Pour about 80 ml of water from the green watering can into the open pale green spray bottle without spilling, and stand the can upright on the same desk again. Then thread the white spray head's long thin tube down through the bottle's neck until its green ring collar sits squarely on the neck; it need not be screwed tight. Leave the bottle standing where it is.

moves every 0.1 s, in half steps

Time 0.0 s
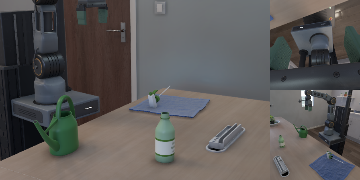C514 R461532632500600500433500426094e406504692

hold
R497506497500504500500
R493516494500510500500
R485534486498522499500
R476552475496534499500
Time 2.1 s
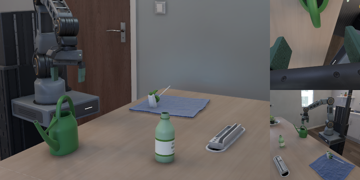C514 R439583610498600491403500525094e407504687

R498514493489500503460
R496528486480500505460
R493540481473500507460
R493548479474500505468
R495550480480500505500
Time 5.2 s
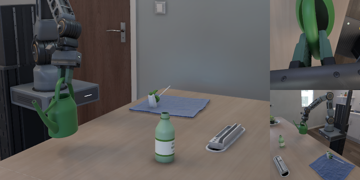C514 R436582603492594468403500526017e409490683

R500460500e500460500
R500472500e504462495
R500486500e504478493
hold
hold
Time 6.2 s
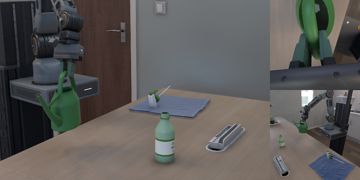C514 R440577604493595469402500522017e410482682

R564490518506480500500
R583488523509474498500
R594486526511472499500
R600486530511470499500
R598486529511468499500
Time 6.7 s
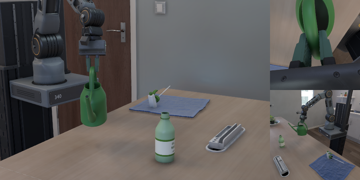C514 R462574610500598478400500499017e416483678

R586488526510472501500
R571490520508478502500
R550492514504484501500
R528494510502490499500
R513496506
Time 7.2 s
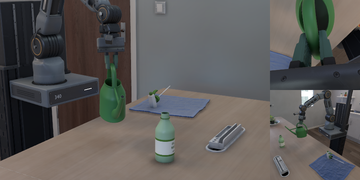C514 R479572615503599486402500480017e423486675

R504496501500498500500
hold
hold
hold
hold
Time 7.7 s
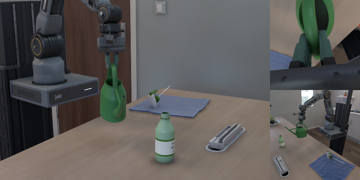C514 R479572615503599486402500479017e423486675

R506498502500498500500
R515496504502496501500
R531494509504492501500
R544492512506486502500
R560490517508480500500
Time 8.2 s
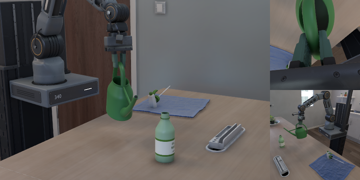C514 R487571617503600491404500471017e427487673

R568488517510478503500
R564486509515480504500
R552486500521484508500
R533488493519492507500
R519490491515496506500
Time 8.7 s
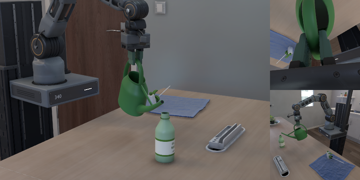C514 R501568618498600508409501458017e439495666

R508490492511498505500
R505492491509500505500
hold
R501496496504500501500
hold
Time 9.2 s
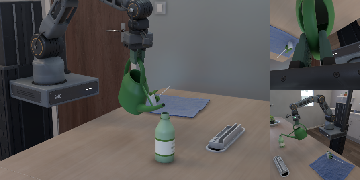C514 R502567616495599515410501457017e442499662

hold
hold
hold
R500498500501502502500
R502498501
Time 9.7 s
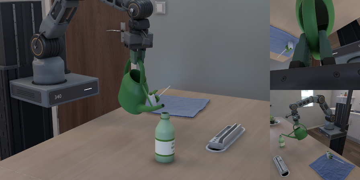C514 R502567616494599515409501458017e443499662

R502498499504500501500
R501498496506500502500
R500496494505500504500
R500494494507500504500
R502490492507500504500
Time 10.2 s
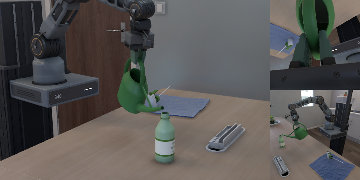C514 R503566615492598520409501458017e444501659

R503488490509500505500
R505484489509500505500
R505482489509500505500
R505482489509500505500
R505484489510500503500
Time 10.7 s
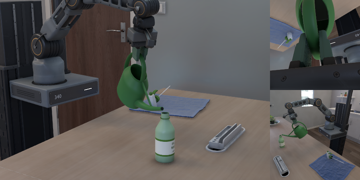C514 R504562612487595529409501458017e448508655

R505486489508500502500
R505486491507500504500
R504488495505500504500
R502492494506500502500
R501492496
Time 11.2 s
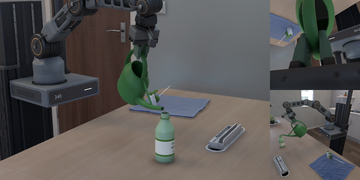C514 R505560610485593534409501458017e451514651

R501494498
R500496500501500502500
hold
hold
hold
